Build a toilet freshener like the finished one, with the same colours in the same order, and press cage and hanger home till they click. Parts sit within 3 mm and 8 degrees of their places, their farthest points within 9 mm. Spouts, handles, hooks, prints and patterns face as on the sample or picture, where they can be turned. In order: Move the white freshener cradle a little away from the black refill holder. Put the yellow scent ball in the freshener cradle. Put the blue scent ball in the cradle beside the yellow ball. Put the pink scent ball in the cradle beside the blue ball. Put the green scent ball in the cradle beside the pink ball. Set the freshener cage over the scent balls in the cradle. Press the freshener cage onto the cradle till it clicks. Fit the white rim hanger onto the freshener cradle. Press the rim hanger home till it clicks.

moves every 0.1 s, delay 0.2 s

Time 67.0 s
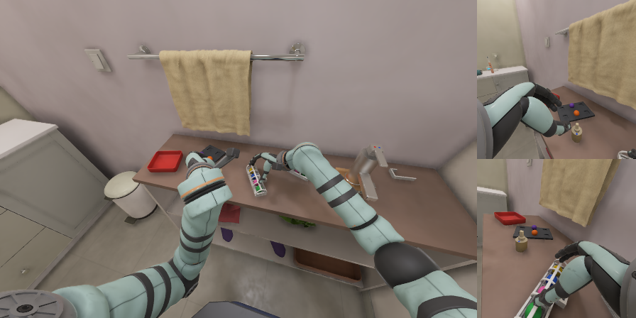C545 R512614345446584490470493595074t512496604i518582605m504582605e577597265 L476582329525570567586516451030t512482604i518440605m503440605e458621267

R499505499
R499505498
R500504498
R500504499
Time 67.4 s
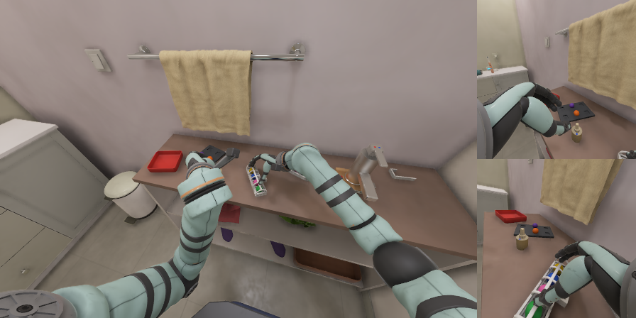C545 R512616345447584488469494595074t512496604i518582605m504582605e576597265 L476582329525570567586516451030t512482604i518440605m503440605e458621267

R500506499
R500508499
R499510499m498500500
R499512499
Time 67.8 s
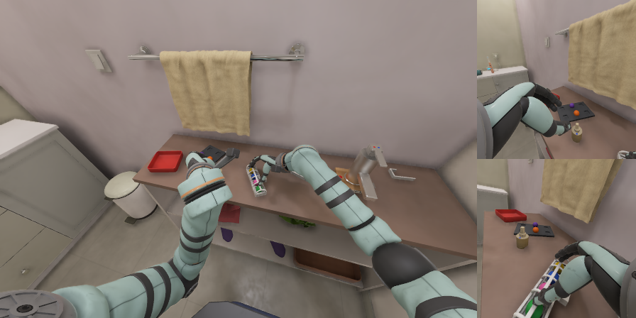C545 R512618346447584488469493595074t514496605i518582605m505583605e576597265 L476582330525570567586516451030t512482604i518440605m503440605e458621268

Rt496501500
Rt495501500
R498511499t494501500
Rt493501500m496500502
